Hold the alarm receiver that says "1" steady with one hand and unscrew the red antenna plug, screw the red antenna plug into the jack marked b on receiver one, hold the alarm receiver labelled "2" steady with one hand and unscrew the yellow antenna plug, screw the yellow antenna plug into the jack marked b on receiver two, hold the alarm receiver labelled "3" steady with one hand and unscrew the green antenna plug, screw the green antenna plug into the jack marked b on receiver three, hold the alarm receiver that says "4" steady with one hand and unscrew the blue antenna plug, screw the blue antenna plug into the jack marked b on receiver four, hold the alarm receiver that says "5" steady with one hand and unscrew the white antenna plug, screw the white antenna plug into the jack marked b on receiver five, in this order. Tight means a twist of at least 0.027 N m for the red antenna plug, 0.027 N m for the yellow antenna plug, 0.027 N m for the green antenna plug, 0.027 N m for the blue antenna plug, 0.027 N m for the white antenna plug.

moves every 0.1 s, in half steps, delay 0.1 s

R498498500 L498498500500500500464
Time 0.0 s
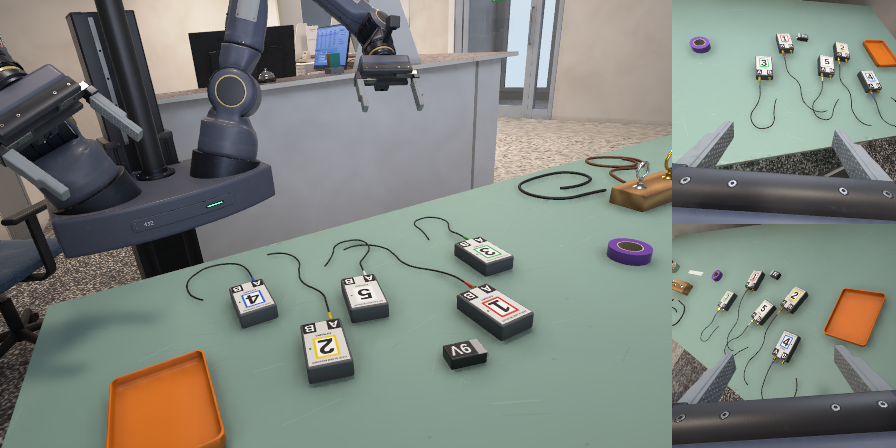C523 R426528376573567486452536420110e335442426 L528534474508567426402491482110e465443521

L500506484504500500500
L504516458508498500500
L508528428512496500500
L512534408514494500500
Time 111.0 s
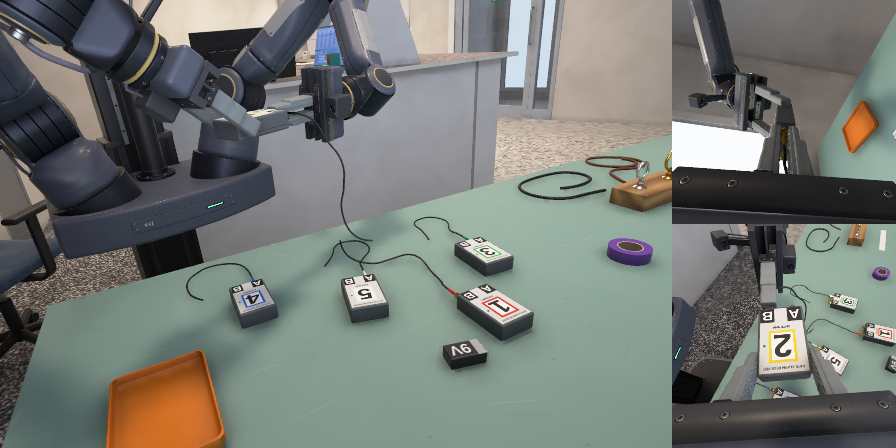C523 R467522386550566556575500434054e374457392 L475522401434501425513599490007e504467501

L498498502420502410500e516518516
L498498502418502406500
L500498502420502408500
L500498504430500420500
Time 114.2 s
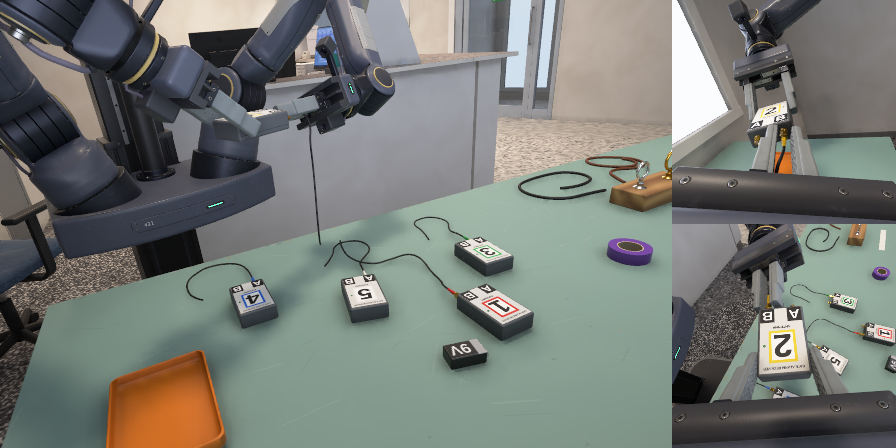C523 R467522386550566556575500434054e374457392 L475522402434501425426517565014e500464497

L498500502582500592500
L498498502582498594500
L498498500582498594500
L498498500582498592500
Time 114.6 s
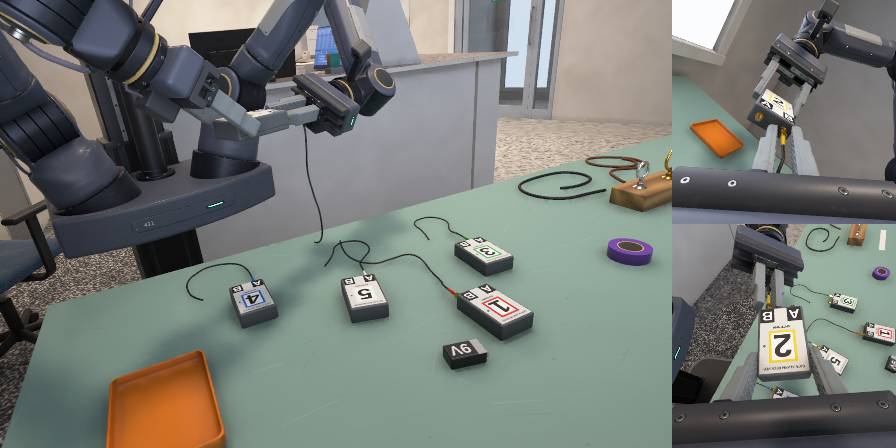C523 R467522386550566556575500434054e374457392 L476522402434501425444433549014e498462495

L498498500580500590500
L496498502580500592500
L498500500578498590500
L498498500570498578500
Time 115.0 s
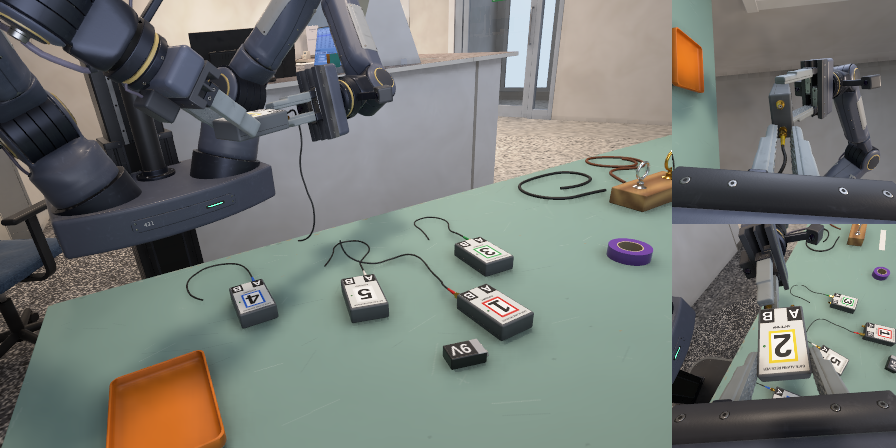C523 R467522386550566556575500434054e374457392 L475522402433501425503400497014e497461493

L498498502554500560486
L498498502528500532500
L498498502510500510500
hold
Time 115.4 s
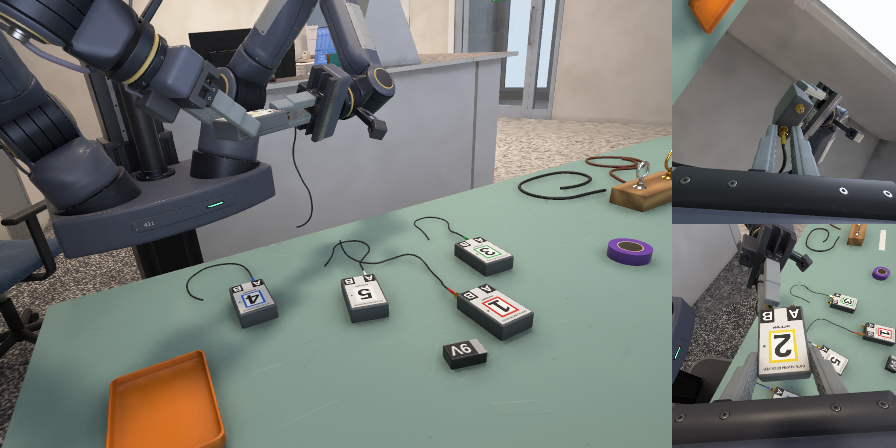C523 R467522386550566556575500434054e374457392 L475522402434501425537413466014e496460492

hold
hold
hold
hold
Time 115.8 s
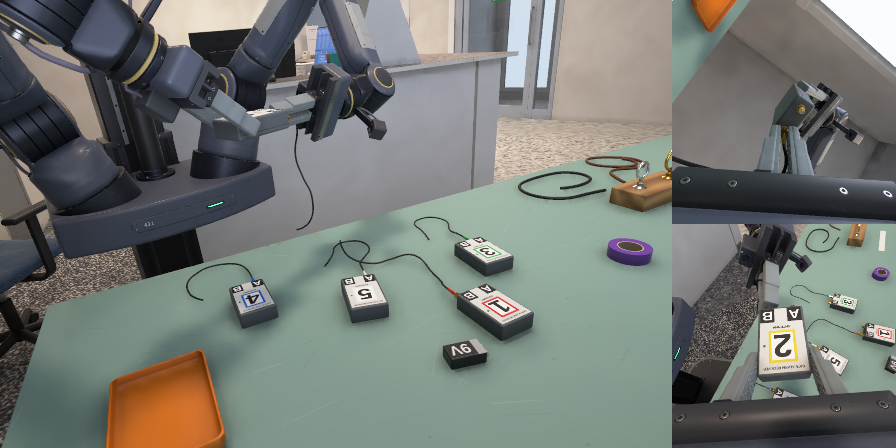C523 R467522386550566556575500434054e374457392 L475522402434501425537413466007e496460492

L498498500466500464500
L498498500434502426500
L498498502420502410500
L498498502418500408500
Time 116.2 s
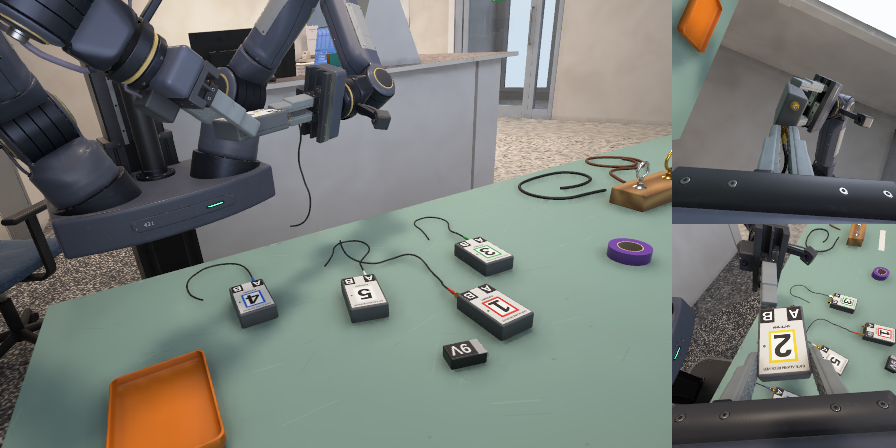C523 R467522386550566556575500433054e374457392 L475522401433501425504400495007e497461493

L498498500418500408500
L498498500418502408500
L498498500420502408500
L498498502416502406500
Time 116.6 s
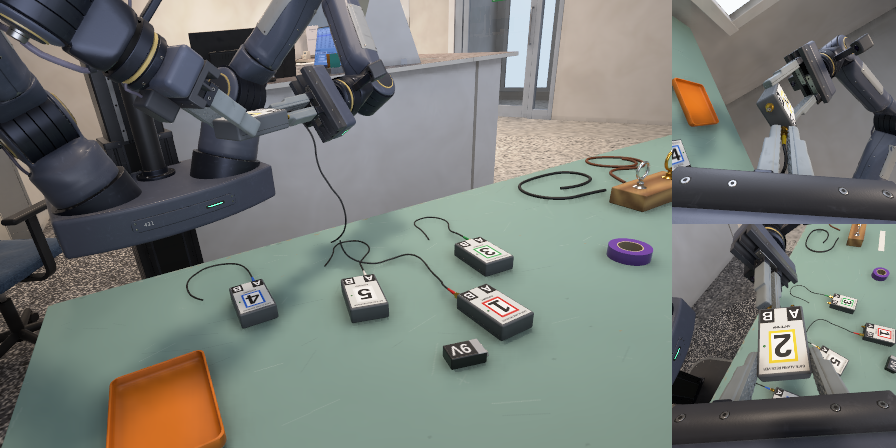C523 R467522386550566556575500433054e374457392 L475522401434501425444432548007e498462495

L498498502418502408500
L498498502418502410500
L496498502418502408500
L496498500420502408500
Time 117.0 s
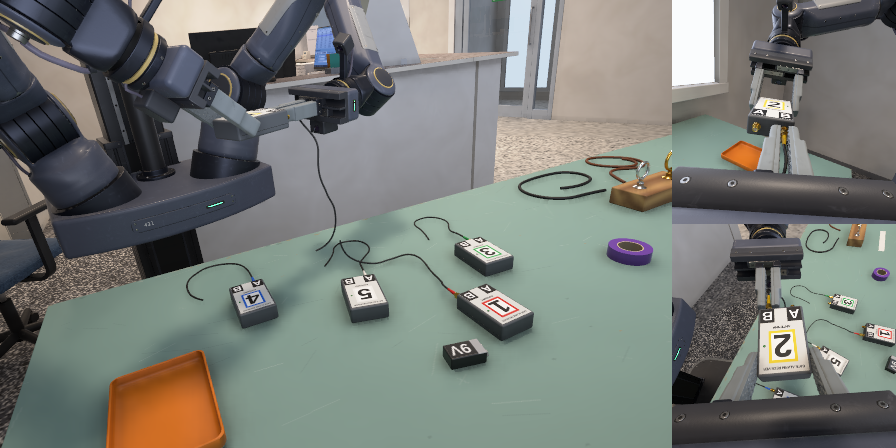C523 R467522386550566556575500434054e374457391 L475522402434501425426515566007e500464497

L496498502418502406500
L498498502416502406500
L498498502416502406500
L498498500420502408500
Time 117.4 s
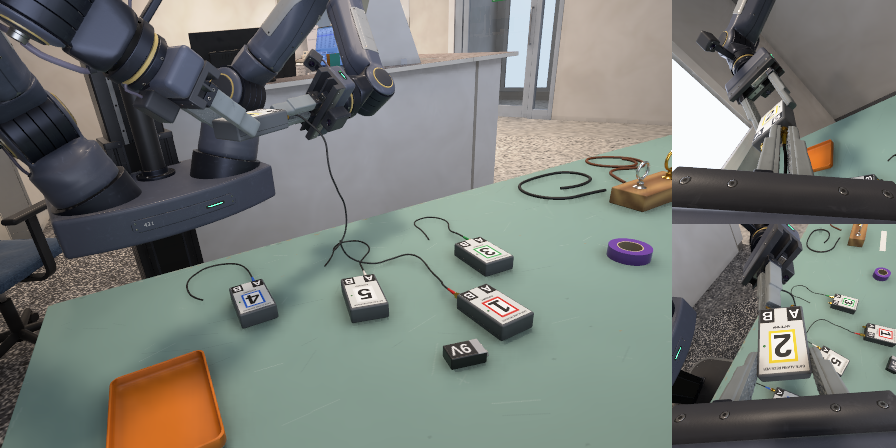C523 R467522386550566557575500434054e374457391 L475522401434501425463587533007e502465499

L496498502420502408500
L496498502418502408500
L496498502418502408500
L498498502418502406500
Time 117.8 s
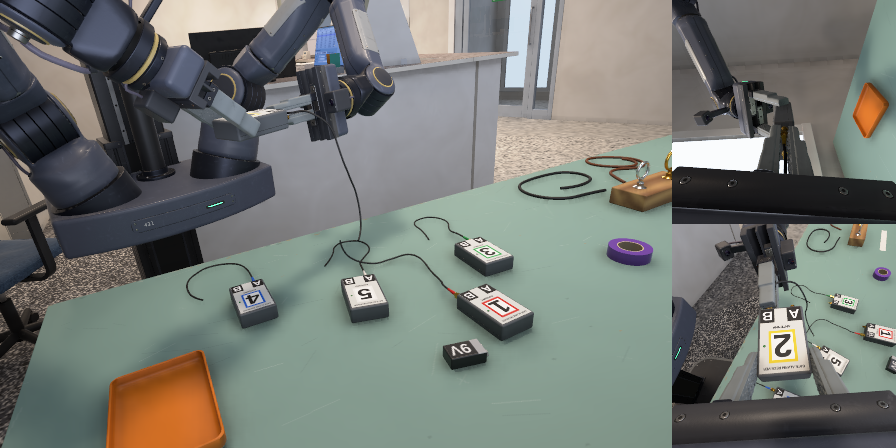C523 R467522386550566556575500434054e374457392 L475522401434501425528593477007e504468502

L498498502418502406500
L496498502420502410500
L496498502430502420500
L498498502444500436510
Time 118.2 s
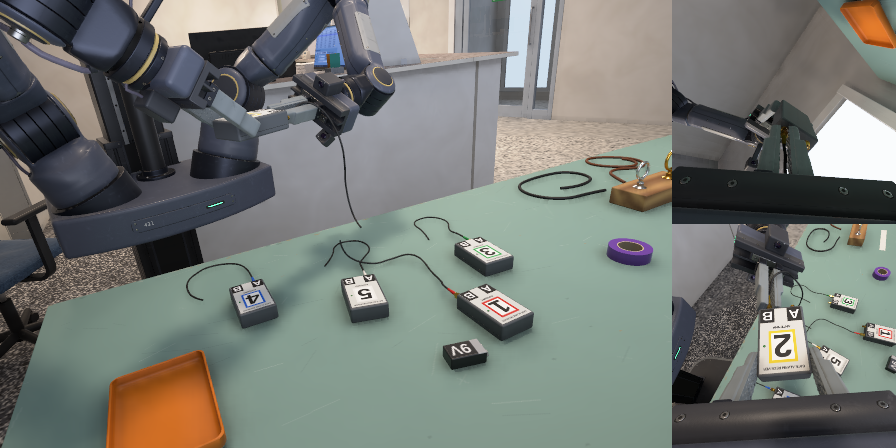C523 R467522386550566556575500434054e374457392 L475522401434501425571531437007e506470505

L498498502464500462507
L498498500486500486500
L498498500
hold
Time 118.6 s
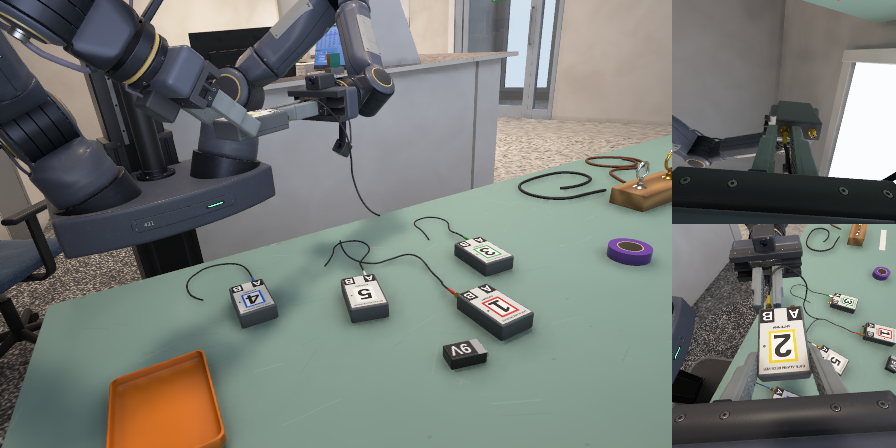C523 R467522386550566556575500434054e374457392 L475522401434501425575500434017e507472506

hold
hold
hold
hold
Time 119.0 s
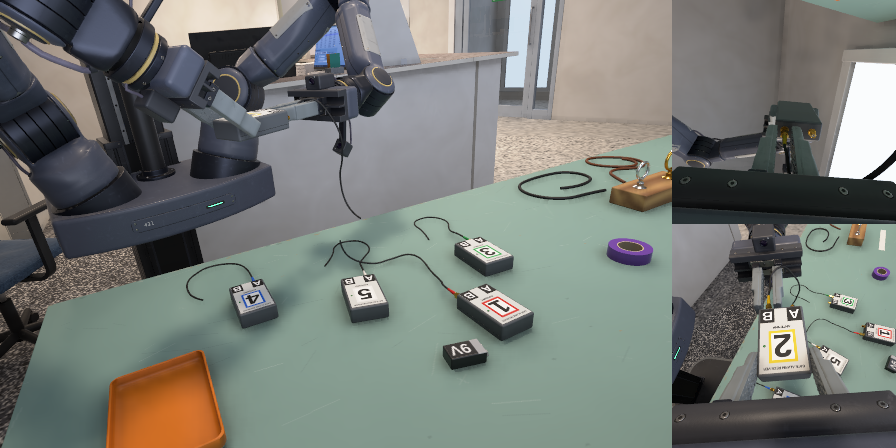C523 R467522386550566556575500434054e374457392 L475522401434501425575500434014e507472506

L498500502534500536500
L498500502566500574500
L496498500580500590500
L496498500582500594500
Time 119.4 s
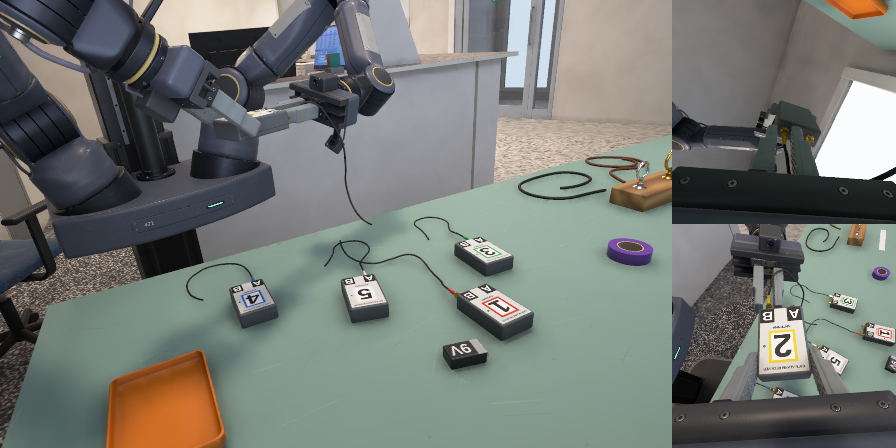C523 R467522386550566556575500434054e374457392 L475522402434501425567544441014e505469504

L498498500580498592500
L498498502580498590500
L498498502580500592500
L498498502580500592500
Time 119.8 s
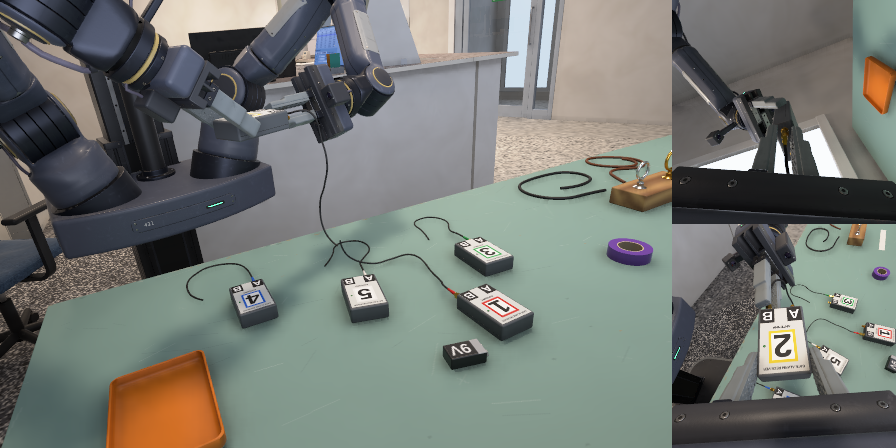C523 R467522386550566556575500434054e374457392 L475522401434501425517598487014e503466501

L498500500580498592500
L498498500580498590500
L498498502580500592500
L498498502580500592500
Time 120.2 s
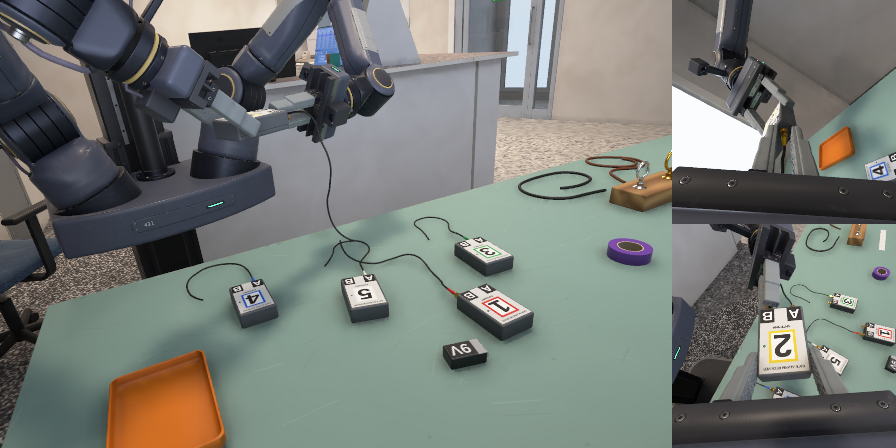C523 R467522386550566556575500434054e374457392 L475522401434501425454578542014e501464498

L498498500580498592500
L498498500582498592500
L496500502580500592500
L498500502580500592500
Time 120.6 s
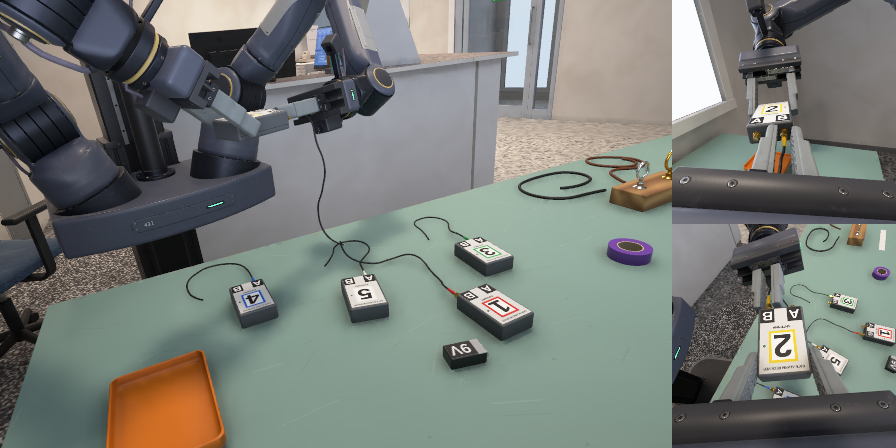C523 R467522386550566556575500434054e374457392 L475522401434501425425499566014e499463496

L498498500582498592500
L498498500580498590500
L498498502580500590500
L498500502580500592500
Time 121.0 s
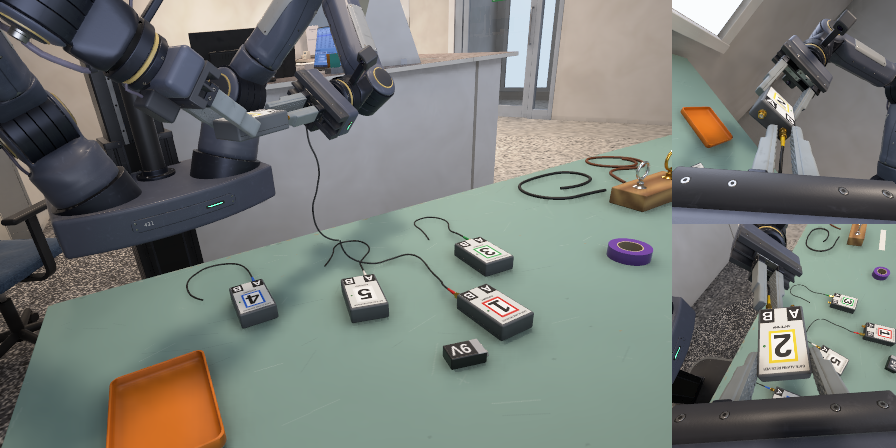C523 R467522386550566556575500434054e374457392 L475522401434501425453422541014e498462494

L498498502580498592500
L498500502580498590500
L498498500570500578500
L498498500558500566486
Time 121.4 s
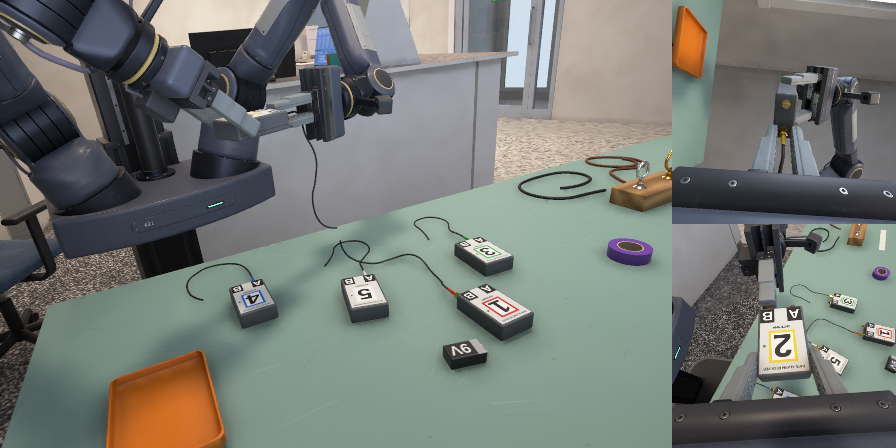C523 R467522386550566556575500434054e374457392 L475522402434501425514402486014e497461492

L498498502534500540500
L498498502512500514500
hold
hold
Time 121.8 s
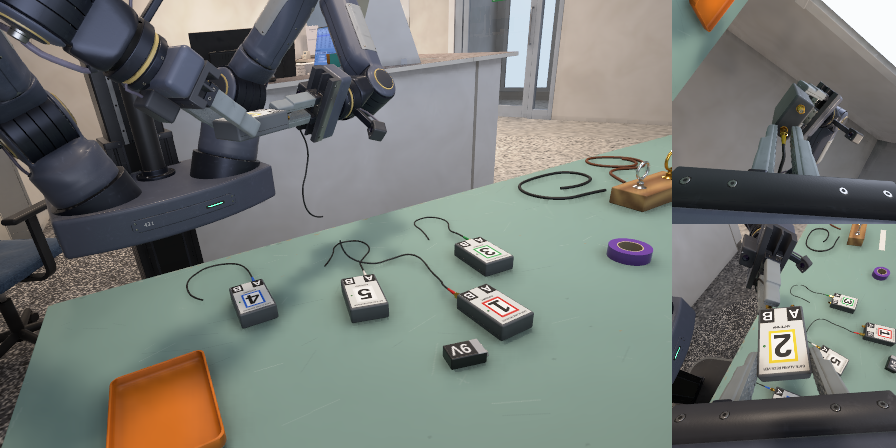C523 R467522386550566556575500434054e374457392 L475522401433501425537414466008e496461492

hold
hold
hold
L498498502468500462500
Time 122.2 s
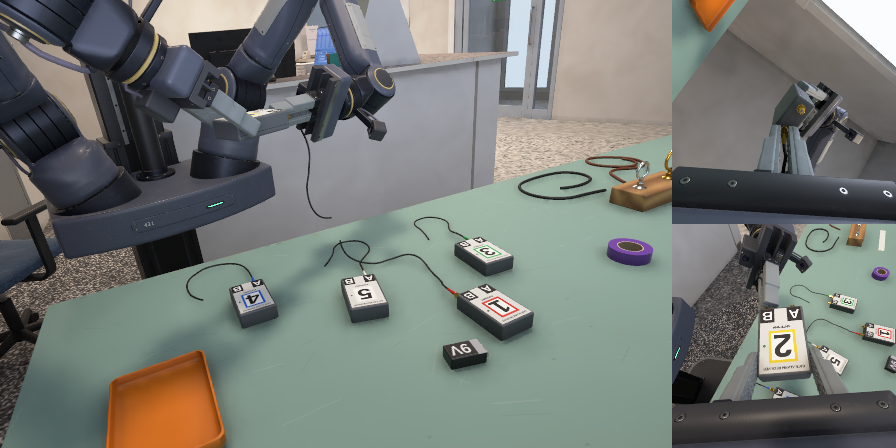C523 R467522386550566556575500434054e374457392 L475522401433501426537413466007e496461492

L498498502434500426500
L498500502420500410500
L498498500420500408500
L498498500418500408500
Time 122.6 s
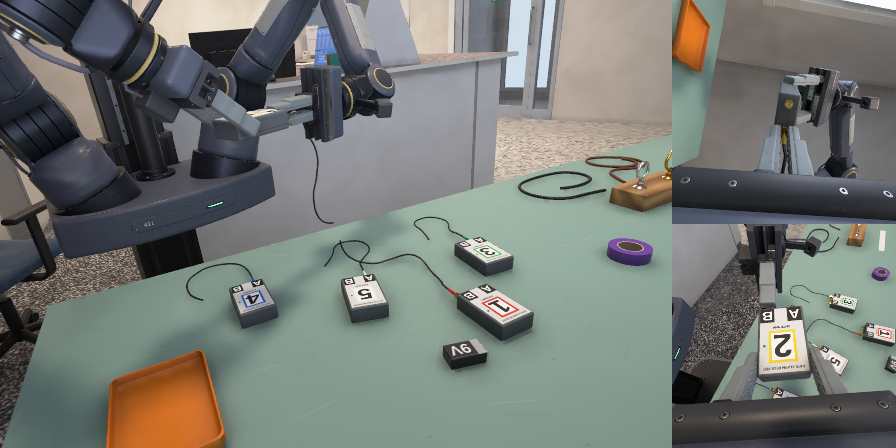C523 R467522386550566556575500434054e374457392 L475522401434501425487401510007e497461493

L498498500420502410500
L498498502418502408500
L498498502418502408500
L498498502416502406500
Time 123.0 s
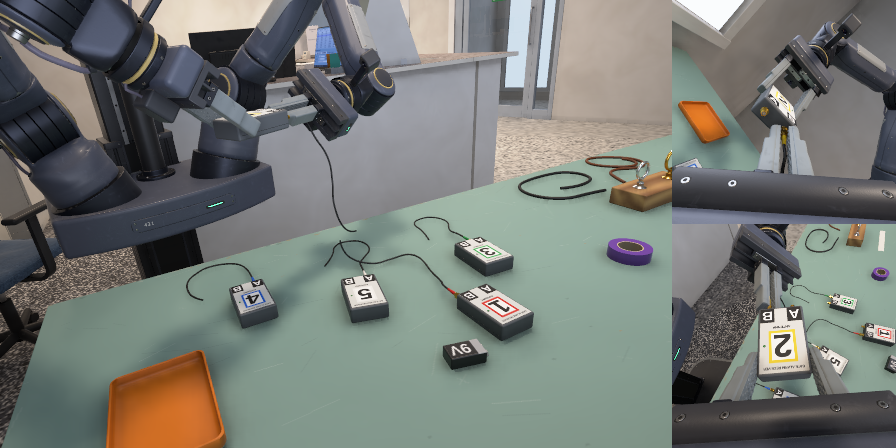C523 R467522386550566556575500434054e374457392 L475522401434501425435451557007e499462495

L498498500420502410500
L498498500420502410500
L496498502420502410500
L496498502416502406500
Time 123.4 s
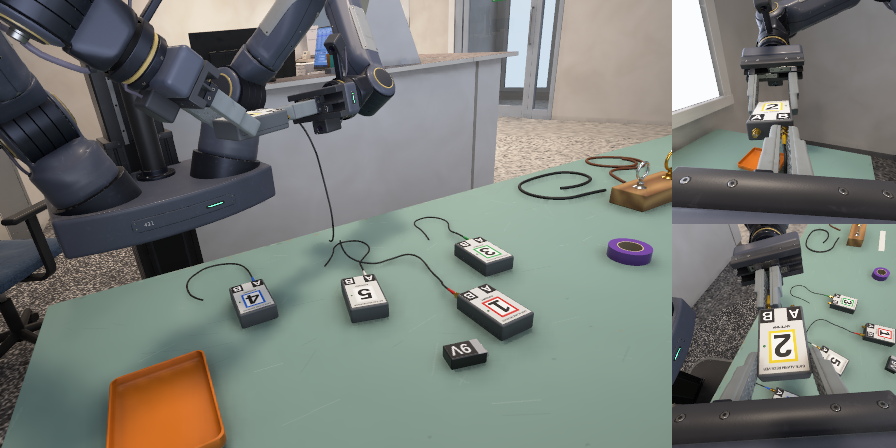C523 R467522386550566556575500434054e374457392 L475522401434501425431537562007e500464497

L496498502418502408500
L498496502418502408500
L498496502420502408500
L496498502420502408500
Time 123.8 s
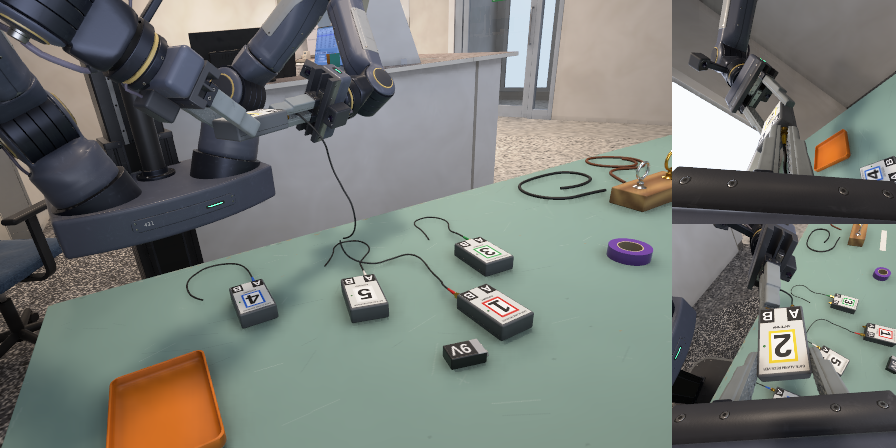C523 R467522386550566557575500434054e374457391 L475522401434501425479596520007e502465500

L496498502418502408500
L496498502418502408500
L498498502418502408500
L498498502418502408500e518520518
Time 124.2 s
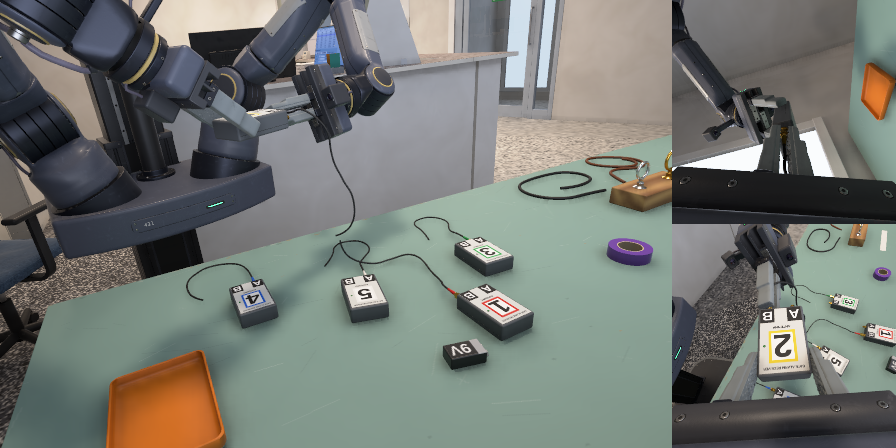C523 R467522386550566557575500434054e374457391 L475522401434501425543583463007e504468502

L498498502420502408500
L498498502428500420500
L496500502442500436510
L498500500466500460507
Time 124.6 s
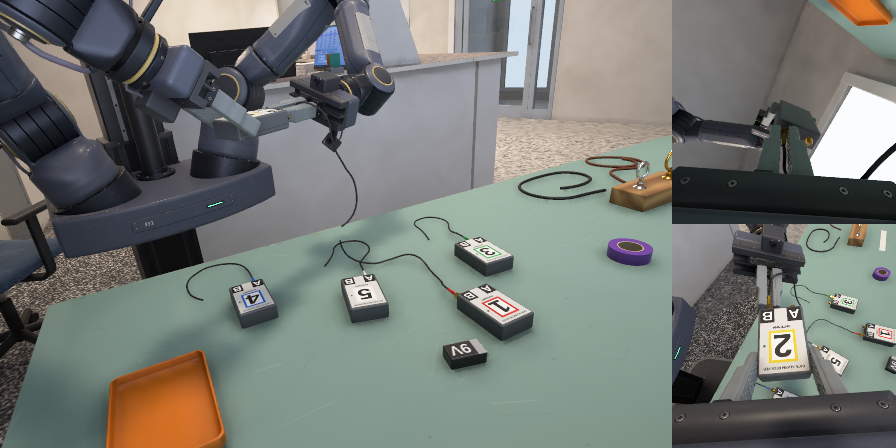C523 R467522386550566556575500434054e374457391 L475522401434501425574515435007e507472506

L498498500488500486500
hold
hold
hold
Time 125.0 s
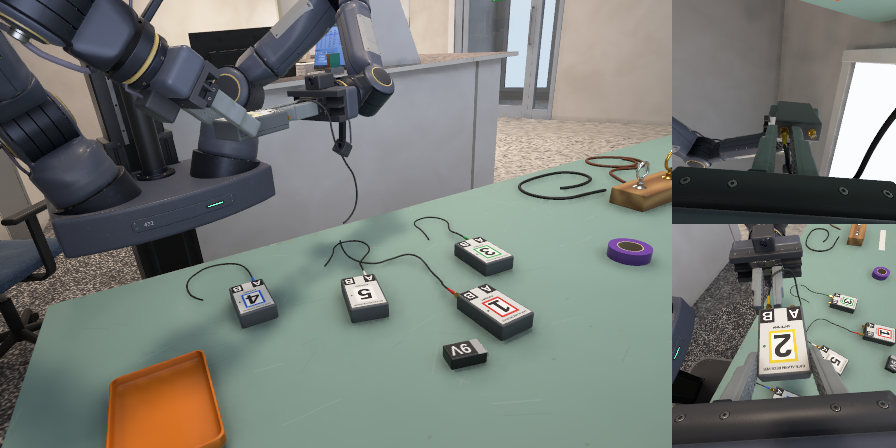C523 R467522386550566556575500434054e374457392 L475522401434501425575500434014e508472506

hold
hold
L498498502532500536500
L498498502566500574500
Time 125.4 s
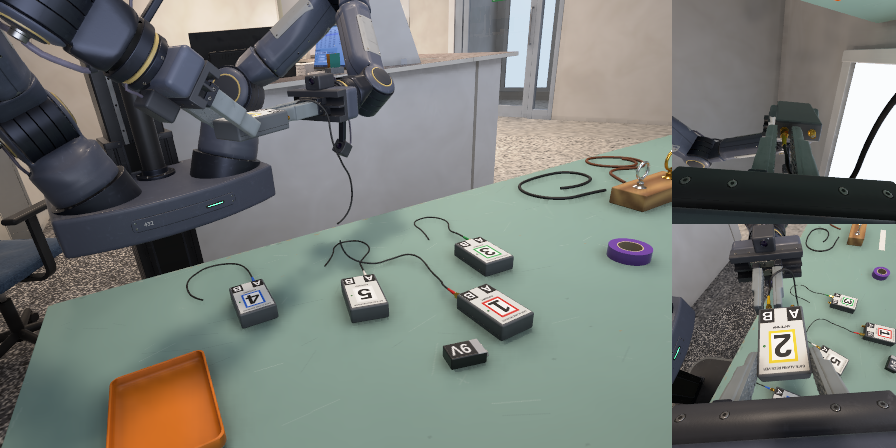C523 R467522386550566556575500434054e374457392 L475522401434501425575503434014e507471506

L498498500580500592500
L498498500580500592500
L498500502582498592500
L496498502582498592500
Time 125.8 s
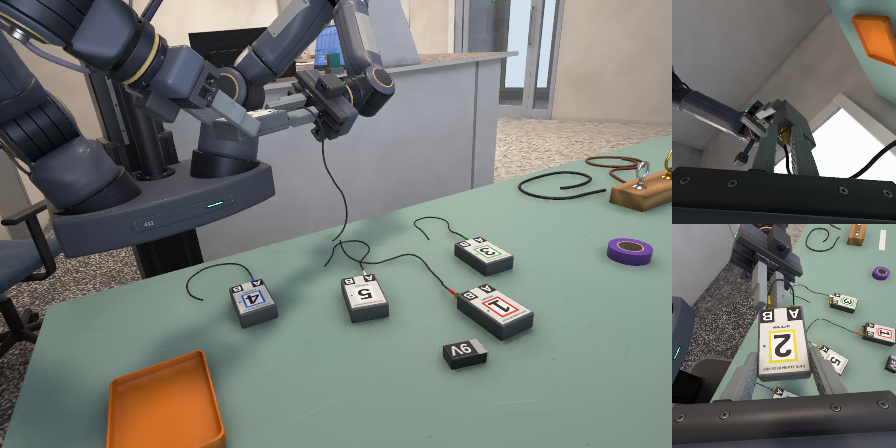C523 R467522386550566556575500434054e374457392 L475522401434501425547578459014e505468502

L496498502582500594500
L498500500580500592500
L500500500580500592500
L498498500580498592500
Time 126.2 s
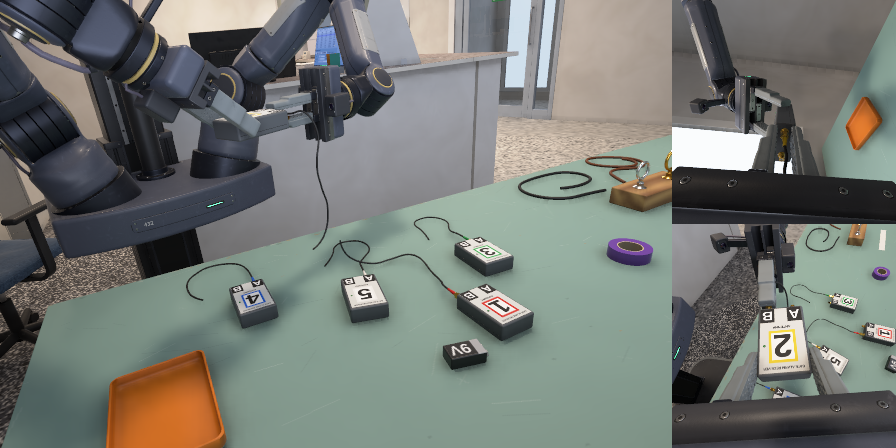C523 R467522386550566556575500434054e374457392 L475522401433501425484597516014e503466499

L498498502582498592500
L498498502580500590500
L498498502582500594500
L498498500582498594500
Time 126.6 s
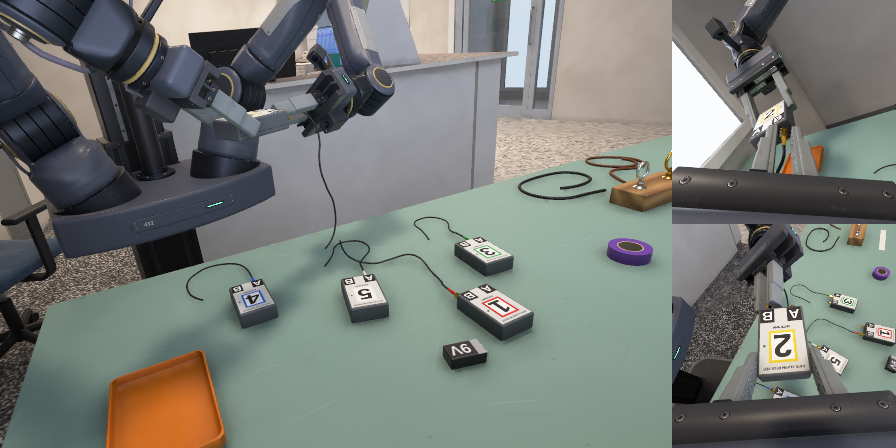C523 R467522386550566556575500434054e374457392 L475522401433501425433542561014e501464497

L496498500580498590500
L498498502580498592500
L498498502580500592500
L498500502580500590500
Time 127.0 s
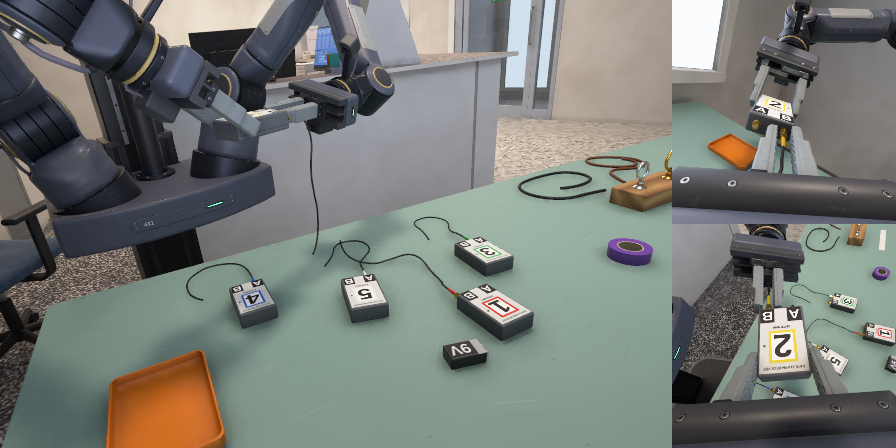C523 R467522386550566556575500434054e374457392 L475522401434501425433456559014e499462495

L498500500582498592500
L498498500580498592500
L498498502580498592500
L498500502578500590500
